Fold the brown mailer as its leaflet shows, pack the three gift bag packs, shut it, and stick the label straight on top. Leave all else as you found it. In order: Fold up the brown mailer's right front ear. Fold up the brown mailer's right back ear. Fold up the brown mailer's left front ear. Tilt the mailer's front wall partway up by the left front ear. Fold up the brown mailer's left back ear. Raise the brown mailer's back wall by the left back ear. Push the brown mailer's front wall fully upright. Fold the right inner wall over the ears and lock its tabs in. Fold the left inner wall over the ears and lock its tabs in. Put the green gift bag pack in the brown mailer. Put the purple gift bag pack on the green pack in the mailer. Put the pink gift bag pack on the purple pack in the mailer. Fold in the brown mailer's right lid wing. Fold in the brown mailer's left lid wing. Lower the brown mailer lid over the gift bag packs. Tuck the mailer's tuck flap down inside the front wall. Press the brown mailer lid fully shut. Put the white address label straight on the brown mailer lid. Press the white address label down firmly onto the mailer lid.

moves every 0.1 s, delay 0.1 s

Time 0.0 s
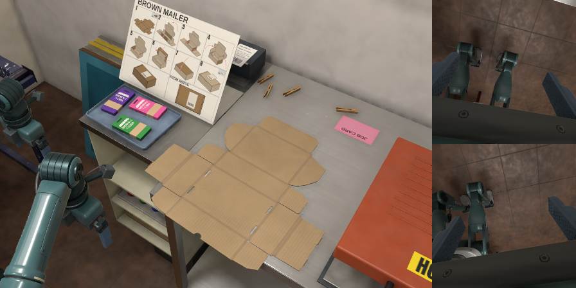C550 R429717370500600501584500446110e415683299 L377732437499600500583501445110e305689456

hold
B501499500
B502496499
B504493499
B507489498
B509485497
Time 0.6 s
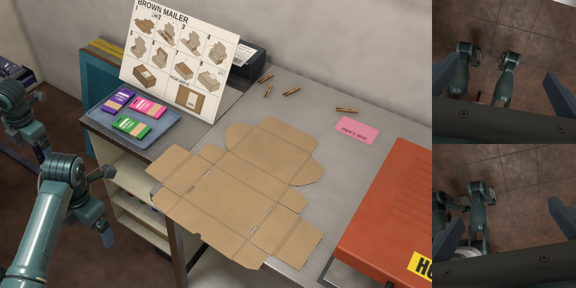C550 R430717370500600501584500445110e417683299 L378732436499600500583501445110e307689456

B511482496
B513479496
B515476496
B516473495
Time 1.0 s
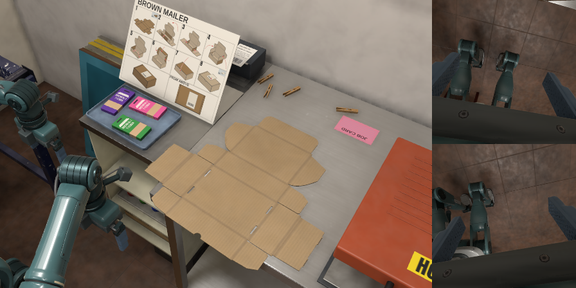C550 R439717369501600501583500445110e425683297 L388732435500600500583501444110e317689456

B518470495
B519468494
B521465494
B522464493
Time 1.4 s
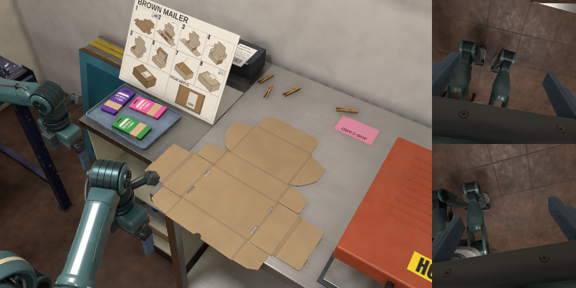C550 R454717366501600501582500443110e439683295 L404732434500600500582501443110e333689455

B522463493
B523462493
B523461493
B523461493
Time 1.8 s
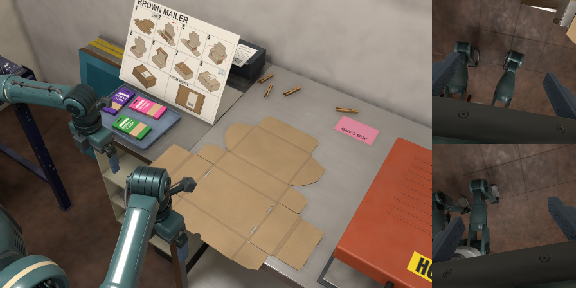C550 R473717362500600501581500442110e456683292 L424732431499600500581501441110e354689454

B524461493
B524462493
B523462493
B522463493
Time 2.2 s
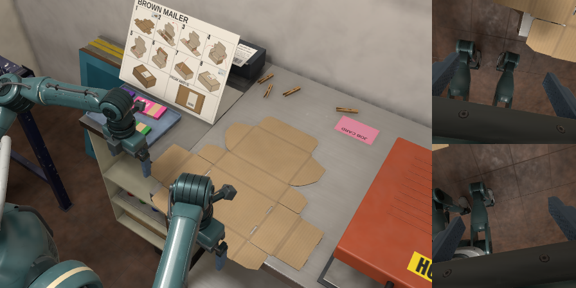C550 R493717358500600501580500440110e475683288 L446732428499600500579501439110e376689452

B521465494
B520467494
B519469494
B517472495
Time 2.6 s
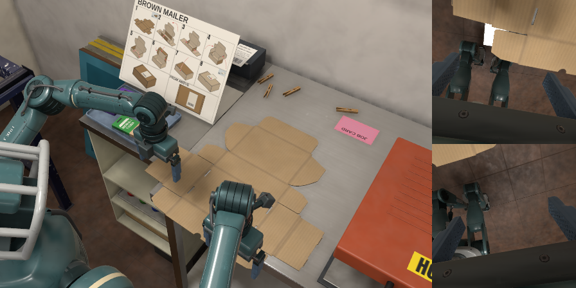C550 R511717354500600501579500438110e491683284 L465732424499600500578501438110e395689450

B515474495
B514476496
B512480496
B510484497
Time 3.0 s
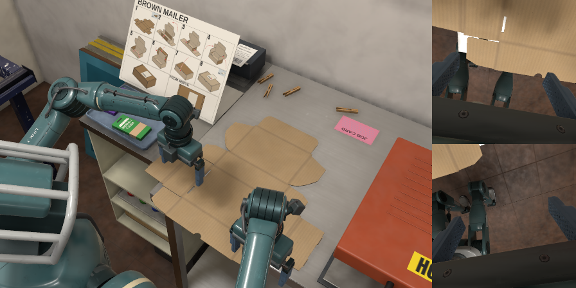C550 R525717350500600501578500437110e504683280 L480732421499600500577501436110e410689448

B508487497
B506490498
B504494499
hold
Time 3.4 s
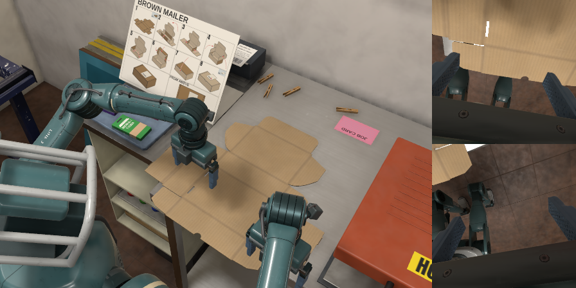C550 R532717348500600501577500436110e510683279 L487732420499600500577501436110e418689447

hold
hold
hold
hold
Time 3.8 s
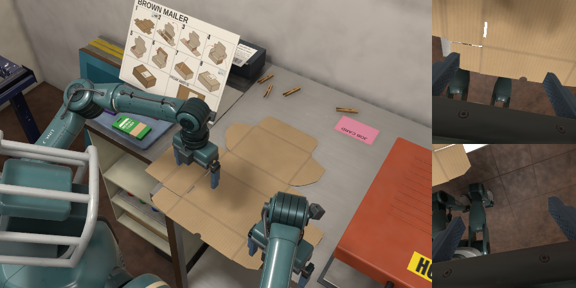C550 R532717348500600501577500436110e510683279 L488732420499600500577501436110e419689447

hold
R501500499
R502501497501501500500
R503502494502503501500
R503503492502504501500e498507492
R504504491502504501500e497507490
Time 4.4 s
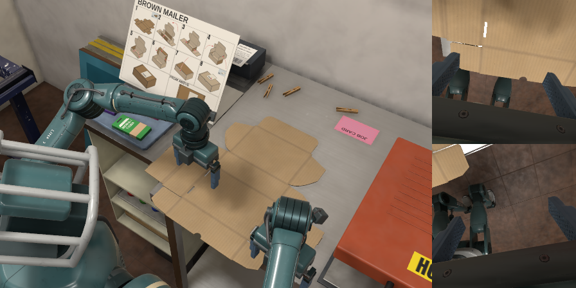C550 R533718346500600502575502434110e511685277 L488732420499600500577501436110e419689447

R505506490503504501500e498511489
R505507489504505502500e499515487
R506509488504506502500e499517486
R506511489504506503500e501519487
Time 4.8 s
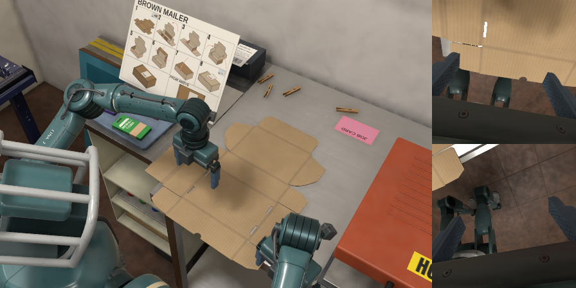C550 R535721342498600508570507429110e510690272 L488732420499600500577501436110e419689447

R505513490505505503500e501521487
R504514492505505503500e502523488
R503515494505504504500e504526490
R503517497505503504500e506526494
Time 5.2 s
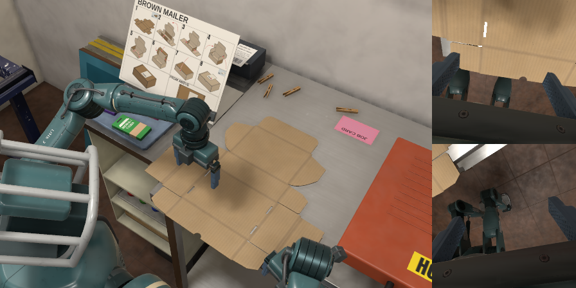C550 R537726338494599516564516425110e511699267 L488732420500600500577501436110e419689447

R503518500505502504500e507526496
R501518504504501504500e509527498
R499518509504500504500e512528502
R498517513504499504500e513526505
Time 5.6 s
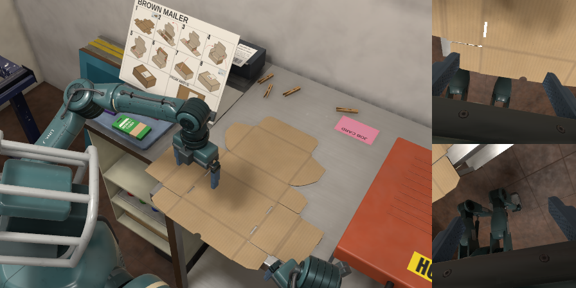C550 R538734338488597523561525425110e514711264 L488732420500600500577501436110e419689447

R498516515503498503500e514524508
R496514518502497502500e515521510
R495512521501496501500e517517514
R494509522501495500500e517513516
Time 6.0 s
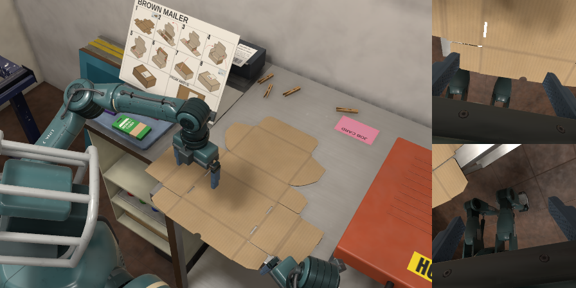C550 R537741345483595526562531428110e520721268 L488732420499600500577501436110e419689447

R494507522500494499500
R493505523500494498500
R493503522499495496500e515503520
R493501520498495495500e513497519 Le500498500
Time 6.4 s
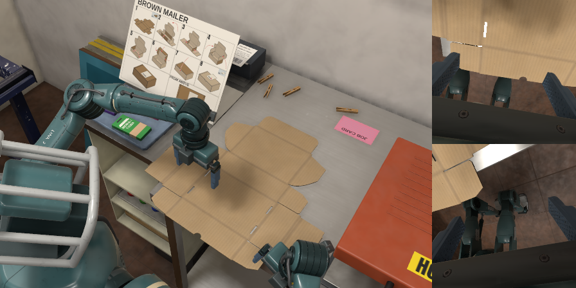C550 R534744355483595525569530434110e527726276 L488732420499600500577501436110e419689447

R493500519498495495500e511492518 Le500499499
R494498519497495494500e511490520
R494496518496495493500e511488521
R495496514497496493500e507487516
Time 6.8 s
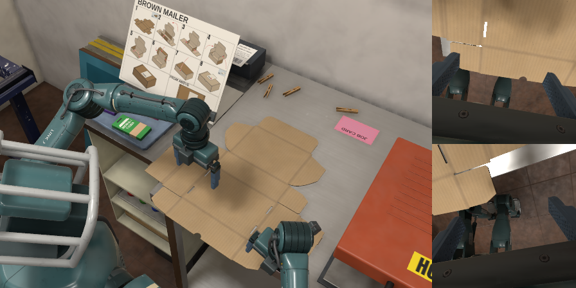C550 R531743363489597520575521438110e532724284 L488732420499600500577501436110e419689447

R497497511497497493500e505487512
R498496509497498493500e504487511
R498496507497498493500e503487511
R499496505498499494500e501488507
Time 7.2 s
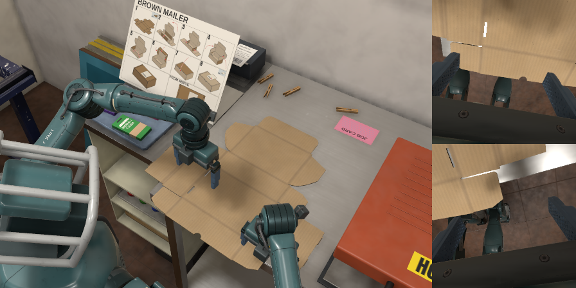C550 R530742368499599515579510440110e534718290 L488732420499600500577501436110e419689447

R499497504498499495500e501490507
R499497504498499496500e501491506
R500497503499499496500e500492504
R500498501499500497500
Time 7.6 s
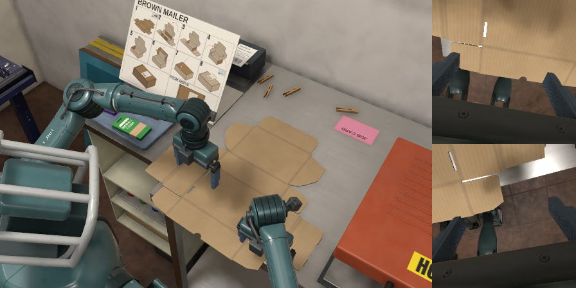C550 R530740370506599512581502441110e535714293 L488732420499600500577501436110e419689447

R500499500
hold
hold
R501504501500500500460 L507519508500499500490
